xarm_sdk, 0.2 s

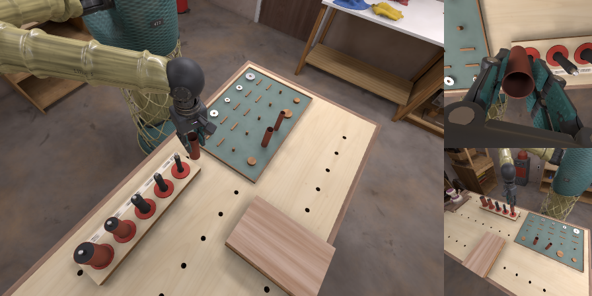R 760 -214 1153, 0 0 -100, -11 -99 0, 33. Base. Camera 1072 -383 1697, -37 35 -86, 63 78 4
arm.set_servo_cartesian([759.9, -213.8, 1152.6, -179.9, 0.1, -6.1])
arm.set_gripper_position(253)
base.move(0.0, 0.0, 0.0)

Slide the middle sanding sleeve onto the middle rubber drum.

arm.set_servo_cartesian([761.9, -266.8, 1162.2, -180.2, 0.4, -7.6])
arm.set_gripper_position(240)
